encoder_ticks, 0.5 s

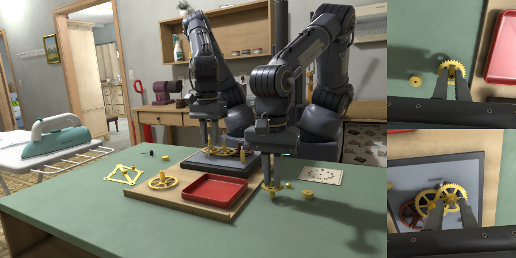R joints -17 30 3 100 -24 60 34, 448 -105 84, 0 0 -100, -1 -100 0, 26. L joints -13 51 -5 67 -17 66 17, 590 131 47, 0 0 -100, 0 -100 0, 11. Torso joints 484. Base. Camera 1162 298 311, -82 -53 -22, -53 85 -8
1851,2391,2081,3182,1779,2726,2439,26,1896,2626,1991,2815,1852,2804,2245,11,484,0,0,2048

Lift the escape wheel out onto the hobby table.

1854,2407,2076,3197,1772,2695,2445,0,1898,2629,1990,2821,1852,2795,2246,26,484,0,0,2048
